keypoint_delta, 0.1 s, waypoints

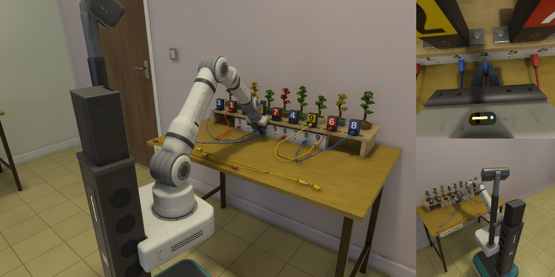R 273 533 1446, 38 82 43, 76 0 -65, 13. Base. Camera 568, -1 36 93, 100 4 0

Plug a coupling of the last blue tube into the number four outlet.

R508500512512501489492500506 B501500500
